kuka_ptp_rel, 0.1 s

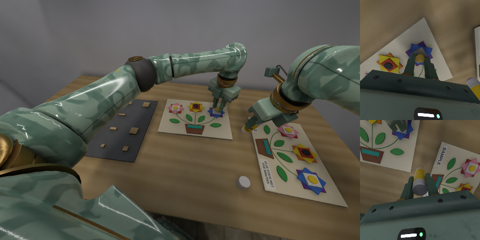R joints 103 22 -78 102 115 -110 64, 546 -32 110, 22 15 -96, 76 -65 7, 29. L joints 101 18 -82 68 121 -114 67, 634 107 42, 0 -1 -100, -35 -94 0, 23. Torso joints 184. Base. Head 32 49. Camera 206 41 412, 56 35 -75, 52 -85 0

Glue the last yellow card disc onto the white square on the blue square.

R: GRIP(18.9)
L: PTP_REL {A1 -0.54, A2 0.05, A3 0.01, A4 -0.06, A5 -0.67, A6 0.51, A7 -0.40}
L: GRIP(21.2)
